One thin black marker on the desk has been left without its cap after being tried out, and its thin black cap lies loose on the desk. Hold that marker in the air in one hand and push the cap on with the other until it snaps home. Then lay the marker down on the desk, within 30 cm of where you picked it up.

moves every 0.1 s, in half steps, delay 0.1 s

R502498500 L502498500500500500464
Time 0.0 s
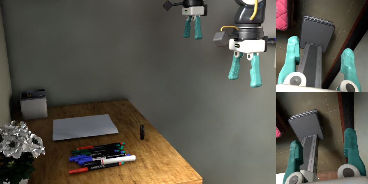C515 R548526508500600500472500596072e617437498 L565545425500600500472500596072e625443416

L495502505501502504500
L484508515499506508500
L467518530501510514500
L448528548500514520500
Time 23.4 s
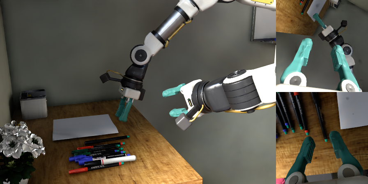C515 R489580474467594489468500595026e568483486 L521557426440533573466407514033e617510356

R509462503
R504484501
R502494502
hold
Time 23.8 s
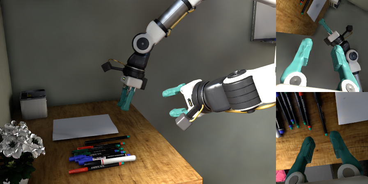C515 R490575474468594489468500595026e570479486 L521557426440533573466407514033e617510356

hold
hold
hold
hold
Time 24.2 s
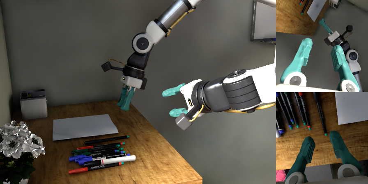C515 R490575474468594489468500595026e570479486 L521557426440533573466407514033e617510356

hold
hold
hold
hold
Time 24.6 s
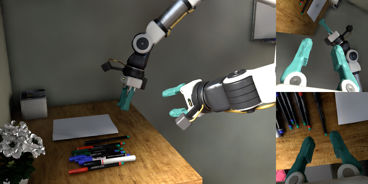C515 R490575474468594489468500595026e570479486 L521557426440533573466407514033e617510356

done
